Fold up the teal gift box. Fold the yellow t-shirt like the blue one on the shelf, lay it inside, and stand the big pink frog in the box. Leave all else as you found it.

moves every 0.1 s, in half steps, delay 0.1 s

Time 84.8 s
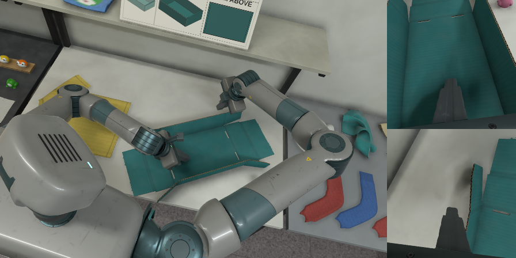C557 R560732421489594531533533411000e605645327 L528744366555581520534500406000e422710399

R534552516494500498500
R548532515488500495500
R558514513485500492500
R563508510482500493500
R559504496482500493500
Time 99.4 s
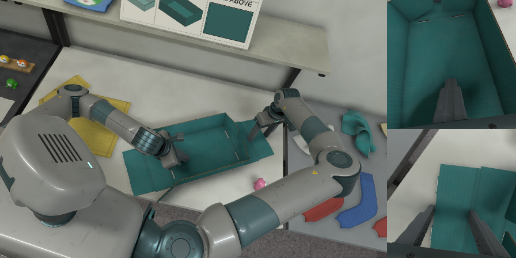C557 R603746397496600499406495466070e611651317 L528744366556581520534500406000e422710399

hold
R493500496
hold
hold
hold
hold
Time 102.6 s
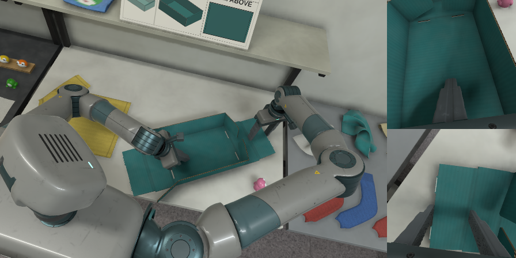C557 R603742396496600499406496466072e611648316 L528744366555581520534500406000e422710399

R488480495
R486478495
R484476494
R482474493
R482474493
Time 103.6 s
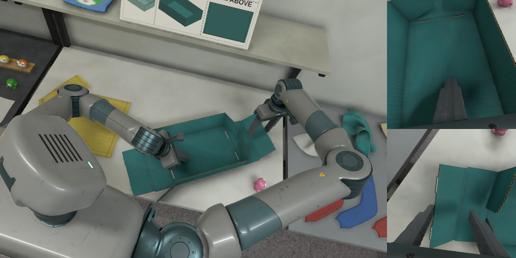C557 R599732395497600499406496466071e611643313 L528744366555581520535500406000e422710399

R474466490
R472466489
R472468489
R472466489
R472468489e497480497
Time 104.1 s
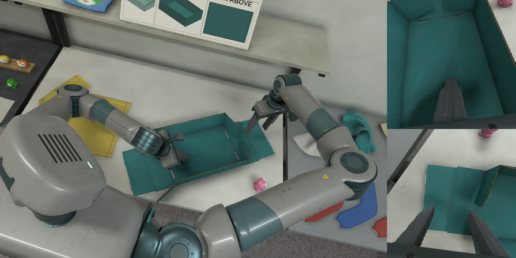C557 R594725393496600499406496466070e611640312 L528744366555581520535500406000e422710399

R472470489
R474472490
R475476492
R480478493
R484484494
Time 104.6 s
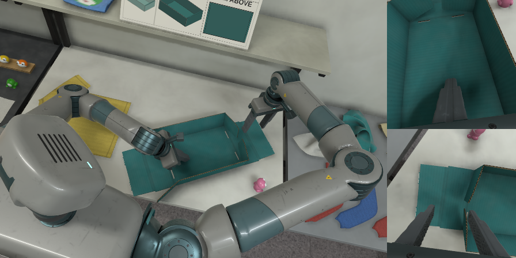C557 R588719391495600499406495466070e611637310 L528744366555581520535500406000e422710399

R488490495
hold
R496496499
hold
R500498500
R506498502503500500500
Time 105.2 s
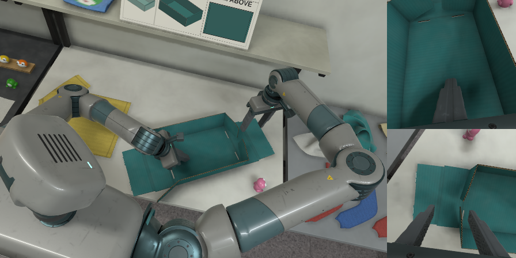C557 R586717390495600499406495466070e611636310 L528744366555581520535500406000e422710399

R516500506506500500500
R535502512510500498500
R554506518514500496500
R567508524517500499500
R577510527520500501500
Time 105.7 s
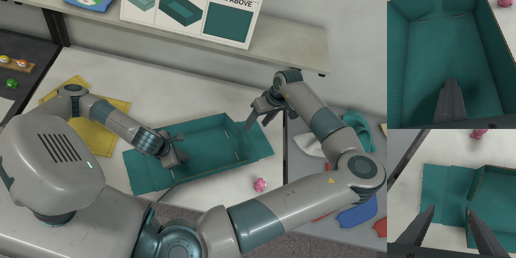C557 R592718392496600503406497465070e612637308 L528744366555581520535500406000e422710399

R586512532523500504500
R593514533524500505500
R595518535522500506500e509530487
R595520535517500504500e503524503
R584524531
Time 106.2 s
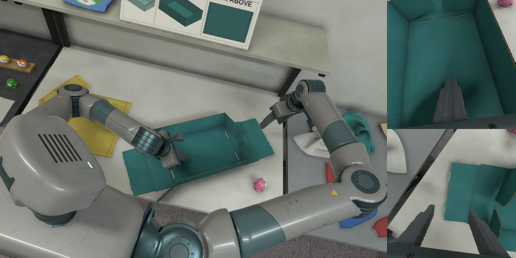C557 R610721399493598518406500465070e615643302 L528744366555581520535500406000e422710399

R570530526
R542542516
R521552510
R506558502
R498558499
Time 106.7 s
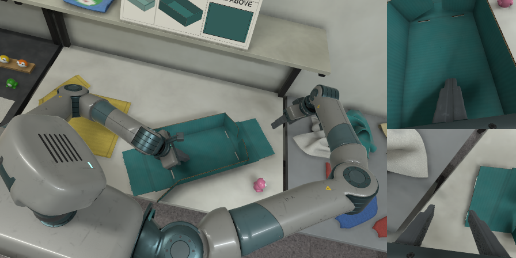C557 R624729404491597523406500465070e615648306 L528744366555581520535500406000e422710399

R498546499
R497534497
R497518500
hold
hold
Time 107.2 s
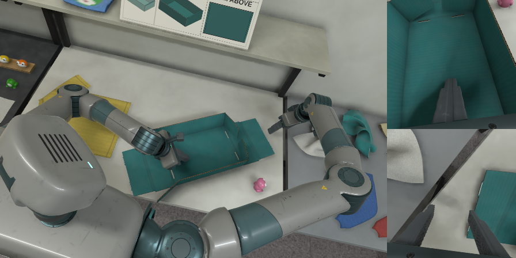C557 R624739404492597523406500465070e615652307 L528744366555581520535500406000e422710399

hold
R494502498496500499480
R493510496491502498500
R487518494486502495500
R484524494481500491500
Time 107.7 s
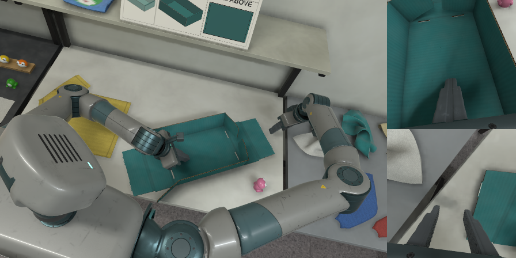C557 R623740404492597521406500465050e614653308 L528744366555581520535500406000e422710399

R484524494481500491500
R488520495484500494500
R493516496487500497500
R494512498490500496500
R494510498493500496500
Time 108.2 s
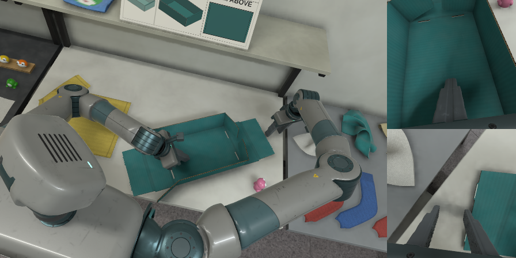C557 R621745403497600509406500466050e611653316 L528744366555581520535500406000e422710399

R494504498
R493500496
R493498496
R493498496
R493498499
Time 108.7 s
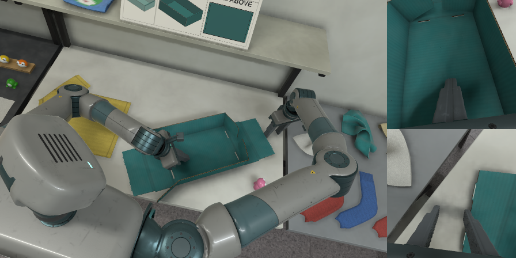C557 R620746402498600506406500466050e610653318 L528744366555581520535500406000e422710399

R493498499
R493496499
R493494499
R494492498
R494492498
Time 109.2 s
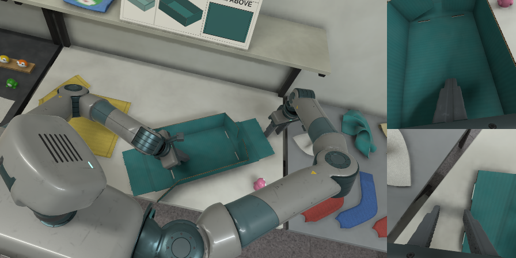C557 R619746402499600506406501466049e610652317 L528744366555581520535500406000e422710399

R494492498
R494490498
R493488499
R491486498
R491486498
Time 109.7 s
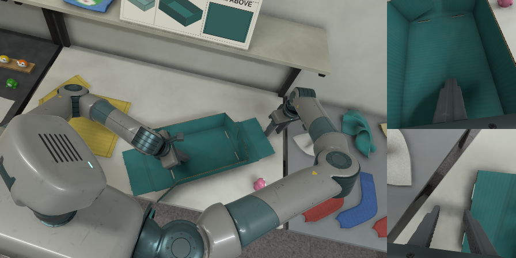C557 R619744402499600506406501466049e611652317 L528744366555581520535500406000e422710399

R491484498502500501500e500492497
R490484496503500503500e501490496
R490482496505500504500
R487482497505500504500
R486480495506500502500
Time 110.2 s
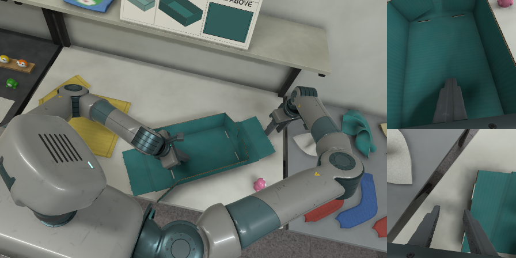C557 R618741402498600508406501466049e611650315 L528744366555581520535500406000e422710399

R484480494507500504500
R484480494507500504500
R484482494506500505500
R482482493
R480484493
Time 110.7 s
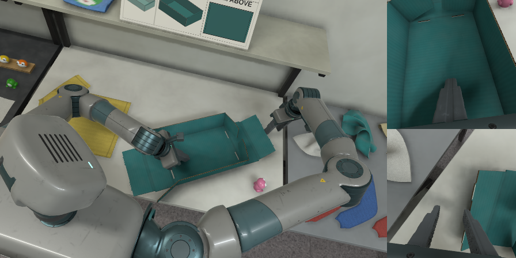C557 R617737401496599513406501466048e613648311 L528744366555581520535500406000e422710399

R477486490
R474488490
R472490489
R468494488
R466498487497498500500
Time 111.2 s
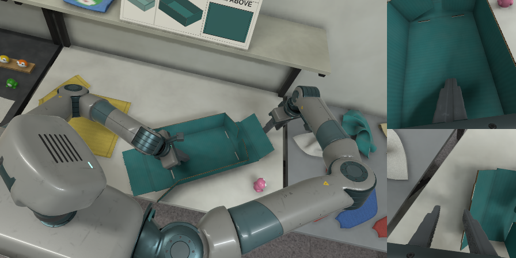C557 R613733400496599513406501466047e614647308 L528744366555581520535500406000e422710399

R466502487
R471508488
R480506493
hold
hold
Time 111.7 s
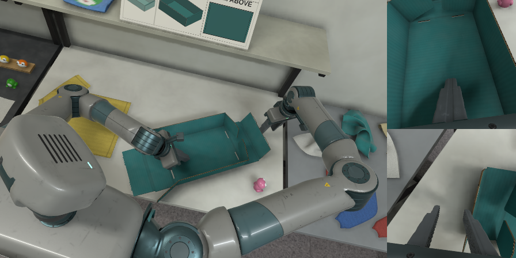C557 R609733398496599512406500465049e614646307 L528744366555581520535500406000e422710399

hold
R493504496498500499500
R488506495496500499500
R484508494494500498500
R480510493493500496500
R478512492493500496500
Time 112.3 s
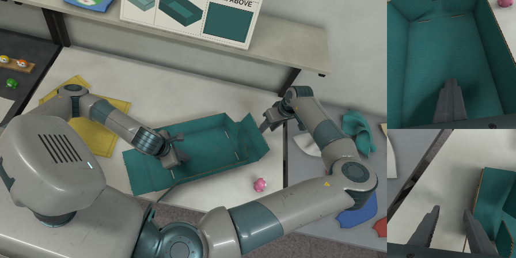C557 R607734398496599511406500465049e614646308 L528744366555581520535500406000e422710399

R475512492493500496500
R474506490491500498500
R474498490491500498500
R475488492
R475482492494500498500
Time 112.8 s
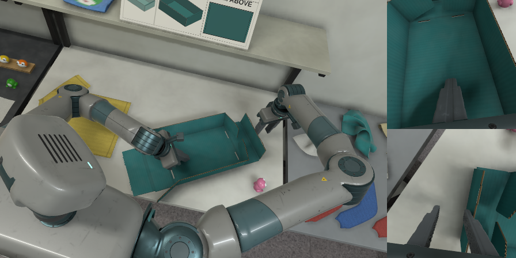C557 R603735396498600505406500466049e612645311 L528744366555581520535500406000e422710399

R474478490
R474476490496500499500
R472476489
R471476491497500500500e495484506
R470474489497500500500e495480503
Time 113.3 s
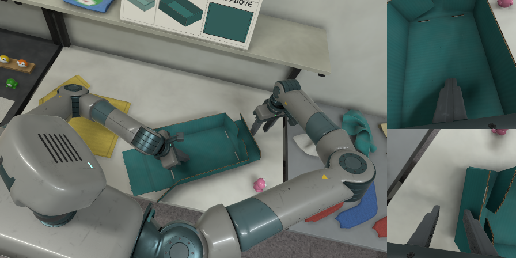C557 R598731395500600502406501466049e612642312 L528744366555581520535500406000e422710399

R470474489
R468476488
R467480490
R467482490
R465484488
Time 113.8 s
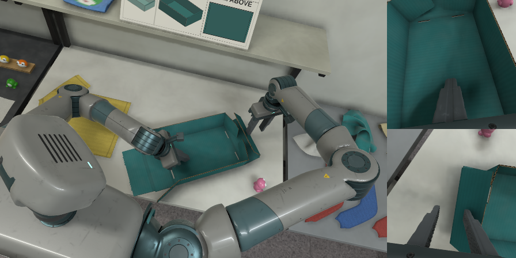C557 R593726392500600501406501466049e611639311 L528744366555581520535500406000e422710399

R465484488
R467486490
R468490488
R470494489
R470498489
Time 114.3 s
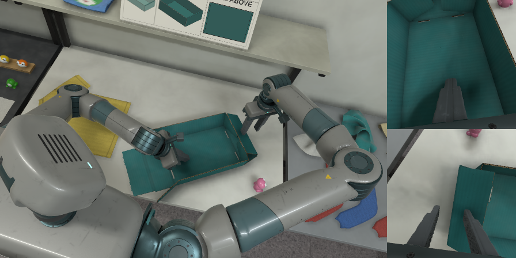C557 R586724390500600501406501466049e611637310 L528744366555581520535500406000e422710399

R470500489
R471502491
R474504490
R477508493
R480510493
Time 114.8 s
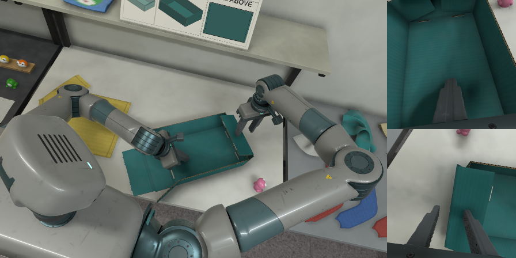C557 R580723388500600501406500466050e611636310 L528744366555581520535500406000e422710399

R483510496
R487510497
R491508498
hold
hold
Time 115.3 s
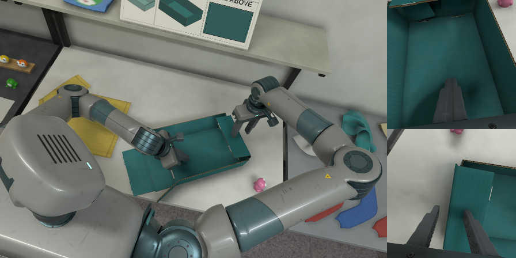C557 R577725387499600500406500466050e611637311 L528744366555581520535500406000e422710399

hold
R500506500
R499510502
R497514500
R496518499
